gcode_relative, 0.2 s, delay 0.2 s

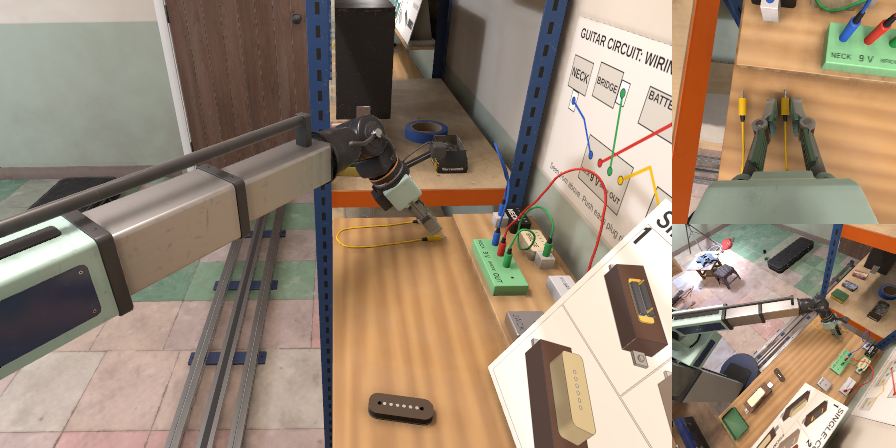R 383 -805 42, -13 -61 -78, -98 21 0, 18. Base. Camera -258 -369 510, 79 -30 -53, -36 -93 -1

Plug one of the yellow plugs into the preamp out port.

G91 G1 X-0.1 Y-0.1 Z-2.5 A0.0 B0.0 C-0.2 S17.9
